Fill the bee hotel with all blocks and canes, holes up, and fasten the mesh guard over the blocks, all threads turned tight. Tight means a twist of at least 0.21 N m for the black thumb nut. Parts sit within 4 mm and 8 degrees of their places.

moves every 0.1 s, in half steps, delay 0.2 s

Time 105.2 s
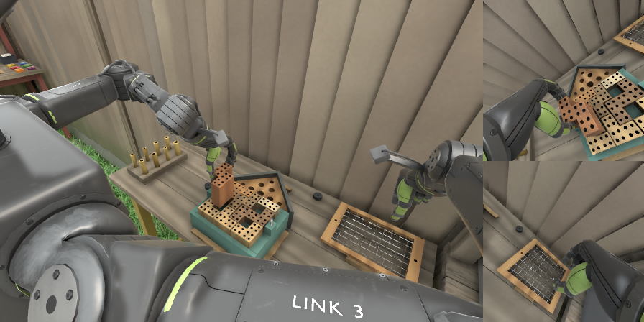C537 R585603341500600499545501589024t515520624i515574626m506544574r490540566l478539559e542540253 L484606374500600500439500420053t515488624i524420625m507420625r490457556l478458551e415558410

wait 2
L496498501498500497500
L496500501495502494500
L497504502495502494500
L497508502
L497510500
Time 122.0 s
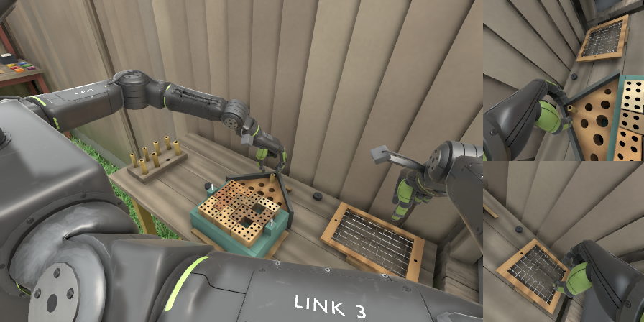C537 R586603341500600500545500589024t515520624i515574626m506544574r490540566l478539559e542540253 L518620396505600499401504487031t515477624i524431625m506430625r490459560l478460555e416562410

L383492534r500500502l500500502e395488533
L383498534r500500502e394492524
L385502536r500500502e390498517
Re502502503 L383504534500500503500l501500501e389500505
L383500534e392498498
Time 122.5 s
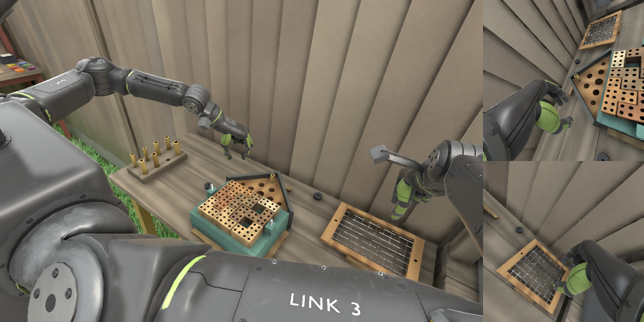C537 R585603341500600500545500589024t515520624i515574626m506544574r490540566l478539559e541540253 L487617406504600499401504486031t515476624i524431625m506430625r490460565l478460558e386559418

L382506536500500503500e390502490
L385500536l500501501
L382502536500500503500
L385502536
L385504536500502503500
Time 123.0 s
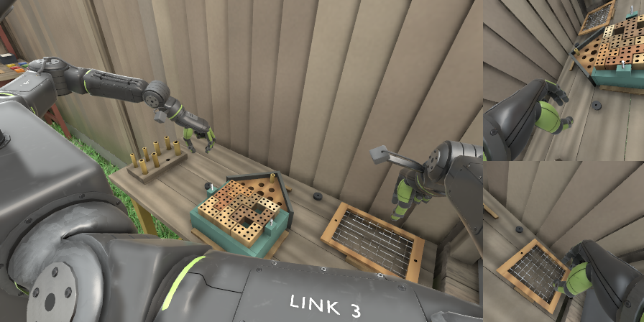C537 R585603342500600500545500589024t515520624i515574626m506544574r490540566l478539559e542540253 L456618417502600500401502486031t515476624i524431625m506430625r490460566l479461560e355559414

R497498500 L385504536
L383502534501500502500
L383502534
L386502535500500503500
L395506533
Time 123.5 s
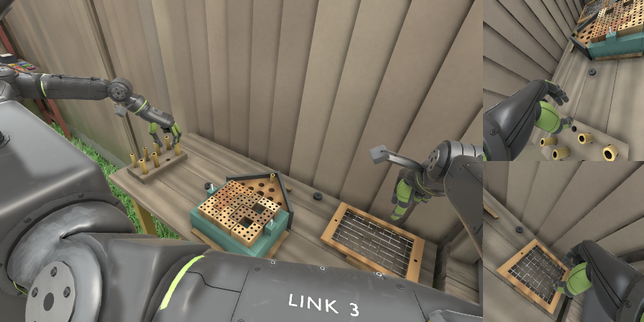C537 R585603342500600500545500589024t515520624i515574626m506544574r490540566l478539559e542540253 L424619427502600500401502486031t515476624i524431625m506430625r490460566l479461560e328561399

L407510529
L439516518
L473520507501500502500
L493512500
L499502498
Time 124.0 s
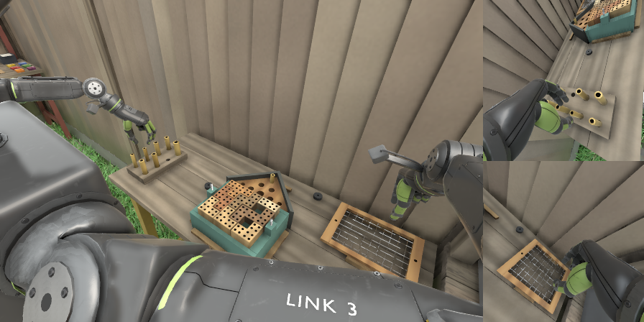C537 R585603342500600500545500589024t515520624i515574626m506544574r490540566l478539559e542540253 L404623434500600500401500486031t515476624i524431625m506430625r490460566l479461560e319561390

hold
L499498498
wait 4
L500498497
L503498498
L503498498
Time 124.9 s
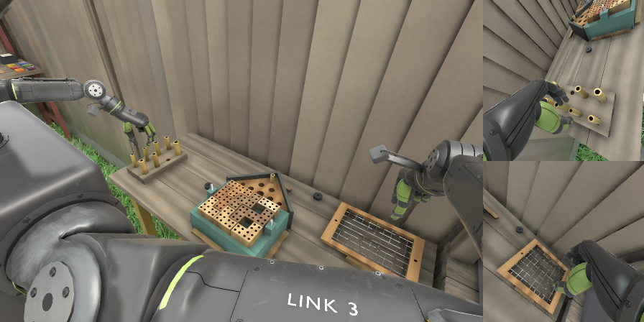C537 R585603342500600500545500589024t515520624i515574626m506544574r490540566l478539559e542540253 L404624433500600500401500486031t515476624i524431625m506430625r490460566l479461560e319561390

hold
hold
L499518498t500495500i500504500m501505500
L500536497
L500536497t500495500i500504500m500505500
L499526498t500496500i500504500m500505500
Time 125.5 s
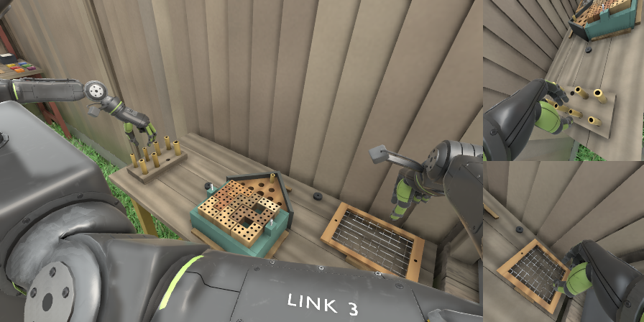C537 R585603342500600500545500589024t515520624i515574626m506544574r490540566l478539559e542540253 L404627433500600500401500486027t515474624i524433625m506432625r490460566l479461560e320562391

L497514500t500496500i500504500m500505500
Lt500496500i500504500m500505500
Lt500496500i500504500m500505500
Lt500496500i500504500m500505500
Lt500496500i500504500m500505500
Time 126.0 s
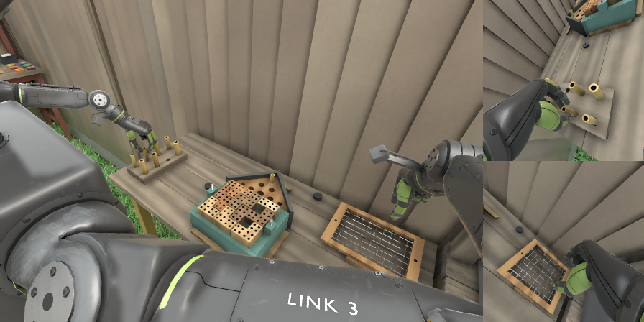C537 R585603342500600500545500589024t515520624i515574626m506544574r490540566l478539559e542540253 L405632433500600500401500486014t515468624i524439625m506440625r490460566l479461560e320562392

L499496498t500495500i500504500m500505500
L499488498t500499500i499500500m500501500
L499474498t500494498i499502499m500502498r500500499l500499499
L499452498t501490496i499504498m499504497r500500497l501500498
L503430498t501488496i499505498m499505497l501500497
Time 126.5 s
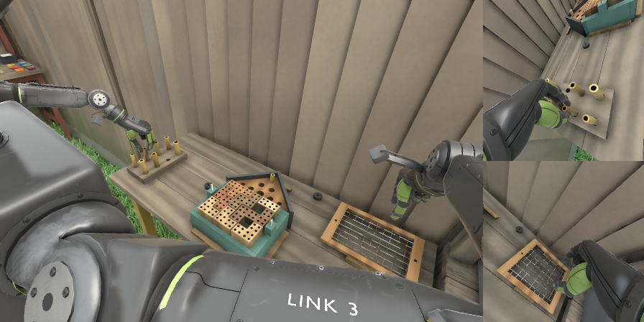C537 R585603342500600500545500589024t515520624i515574626m506544574r490540566l478539559e542540253 L405630433500600500401500486008t515466625i524442626m507444626r490460566l479461560e320562391

L520414490i499505498r500500497l501499497
L540408480i498507498r500500497l501500497
L569426469r500500497l501500498
Re500502500 L593452458r500500497l500500498e549486549
L607474453
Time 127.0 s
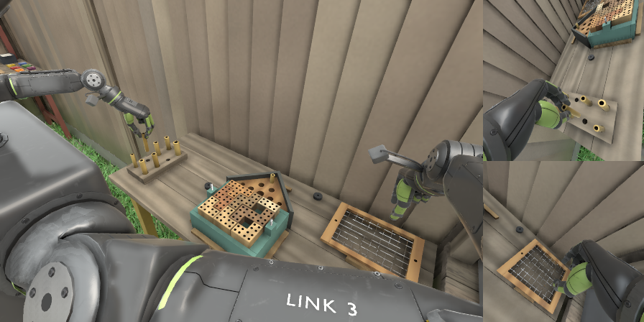C537 R585603342500600500545500589024t515520624i515574626m506544574r490540566l478539559e542540253 L413608429500600500401500486005t515463624i524441625m506446624r490460561l479461555e322560394

L609486452r500499497l500500498
L606498448
L606498451m500503499l500499498e589480553
L607500450
L607500450r499499499
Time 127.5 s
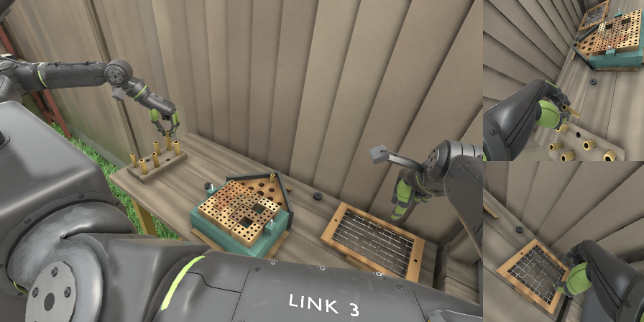C537 R585603342500600500545500589024t515520624i515574626m506544574r490540566l478539559e542541253 L440605418499600500401500486005t515463624i524441625m506446624r491460558l479461553e343556409

L607502450499500498500
L609502452l500499499
L607500453t500490497r500499499e619488516
L606500451
L604504452
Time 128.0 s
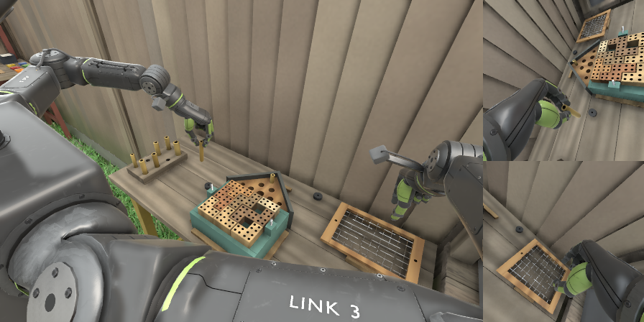C537 R585603342500600500545500589024t515520624i515574626m506544574r490540566l478539559e542541253 L471606404499600500401499487005t515463624i524441625m506446625r490459557l478459551e375552418

L600512453
L580528463
L554540475e565518487
L524538489
L503526498
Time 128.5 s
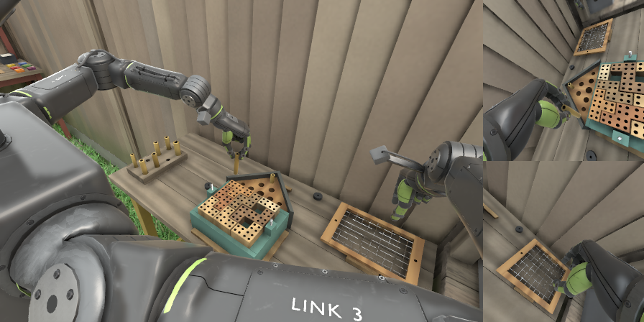C537 R586603341500600500545500589024t515520624i515574626m506544574r490540566l478539559e542541253 L497611392499600500401499486005t514463624i524442625m506445625r490458556l478458551e402555415

L494512499
L494502499
hold
hold
hold
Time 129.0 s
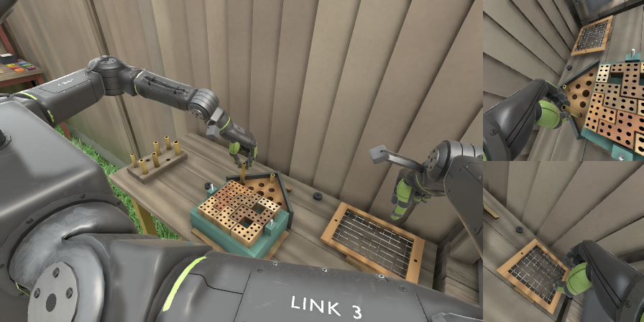C537 R585603342500600500545500589024t515520624i515574626m506544574r490540566l478539559e542541253 L499616391500600500401500486005t514463624i524442625m506445625r490458556l478458551e403557415

hold
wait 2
L496498501
hold
L496498501
Lt501491497i499508497r500499499
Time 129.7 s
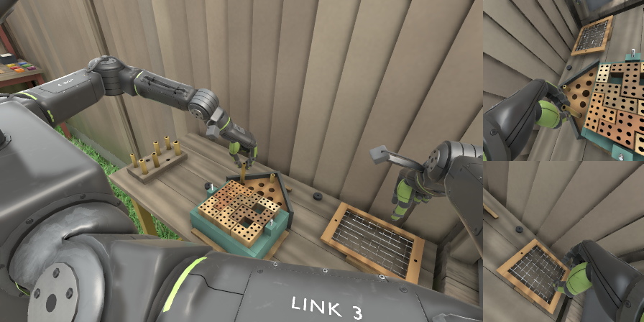C537 R585603342500600500545500589024t515520624i515574626m506544574r490540566l478539559e542541253 L499616392500600500401500486005t514463624i524442625m506445625r490458556l478458551e402557415

hold
hold
L494498499499500496500
L493502500496500488500
L492504503495500486500
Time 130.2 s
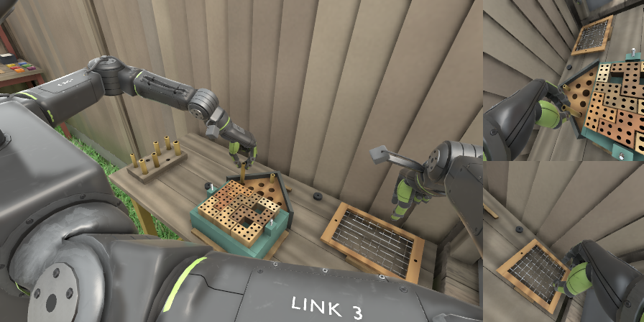C537 R585603342500600500545500589024t515520624i515574626m506544574r490540566l478539559e542541253 L499616392501600500401501487005t514463624i524442625m506446625r490457556l478458551e402557415

L494508502
L497510500
L499510498
L499508498t502490497m500502500
L497508500
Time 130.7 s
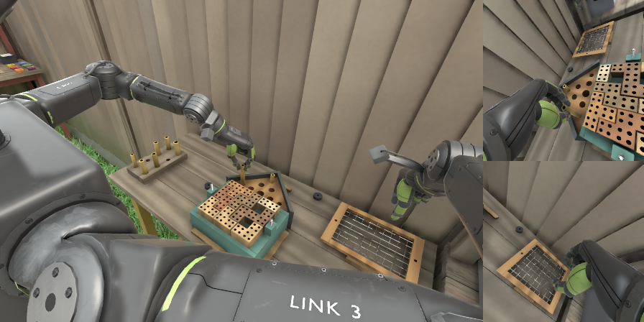C537 R585603342500600500545500589024t515520624i515574626m506544574r490540566l478539559e542541253 L498619392507600497401507486005t514463624i524442625m506446625r490457556l478458551e399561416

L496510501
L496510501
L497510500
L497510500
L496510498
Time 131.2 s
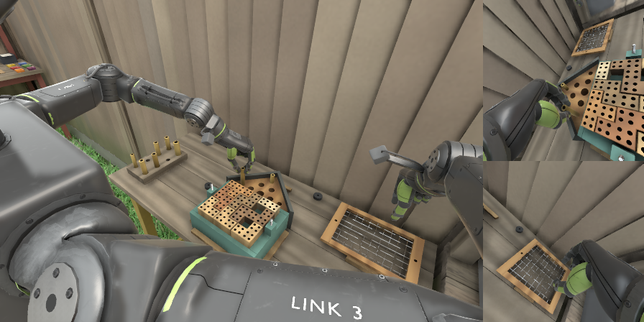C537 R585603342500600500545500589024t515520624i515574626m506544574r490540566l478539559e542541253 L498622392507600497401507486005t514463624i524442625m506445626r490457556l478458551e399563416

L496508498
L497508500
L497510500
L497510500
L497508500
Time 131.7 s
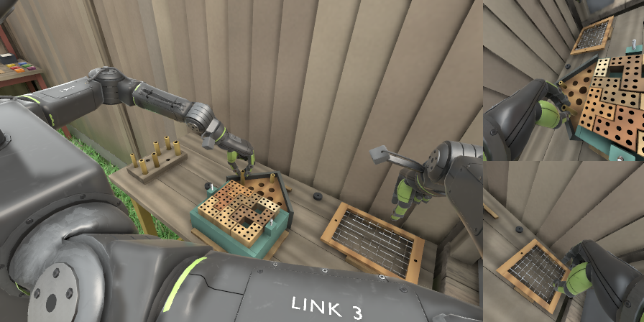C537 R585603342500600500545500589024t515520624i515574626m506544574r490540566l478539559e542541253 L498625392507600497401506486005t514463624i524442625m506445626r490457556l478458551e399565416

L497508500
L497510500
L497510500
L497508500
L497508500
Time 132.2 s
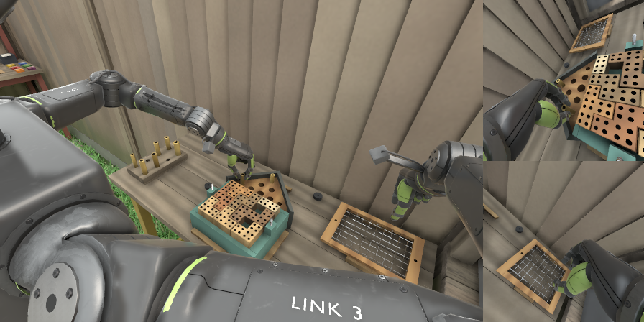C537 R585603342500600500545500589024t515520624i515574626m506544574r490540566l478539559e542541253 L498628392507600497401507487005t514463624i524442625m506445626r490457556l478458551e399567416

L497508500
L497504500
Lt503490497i498508497m500503498
hold
hold
